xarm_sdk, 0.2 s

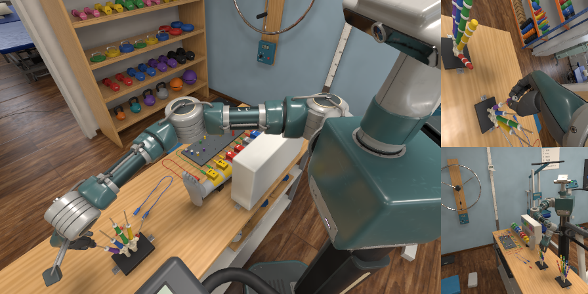R 682 -15 979, -17 -19 -97, 98 -12 -15, 5, tips 15 37 124, 21 57 125, 3 57 125, -13 52 122, -28 55 109. Base. Camera 340 265 1577, -4 -73 -68, -100 6 -1
arm.set_servo_cartesian([682.5, -14.8, 979.3, -171.3, 12.2, 84.6])
arm.set_gripper_position(43)
arm.move_thumb(14.8, 37.3, 124.0)
arm.move_index(20.6, 56.8, 125.3)
arm.move_middle(3.5, 57.5, 124.7)
arm.move_ring(-12.9, 52.0, 121.8)
arm.move_little(-27.9, 54.7, 109.2)
base.move(0.0, 0.0, 0.0)

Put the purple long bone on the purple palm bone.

arm.set_servo_cartesian([677.4, -19.9, 957.6, -171.3, 12.2, 84.6])
arm.set_gripper_position(0)
arm.move_thumb(14.8, 39.3, 124.0)
arm.move_index(20.6, 54.8, 125.3)
arm.move_middle(3.5, 56.5, 124.8)
arm.move_ring(-12.9, 51.9, 121.9)
arm.move_little(-27.8, 54.8, 109.2)
base.move(-0.2, -0.1, 0.0)
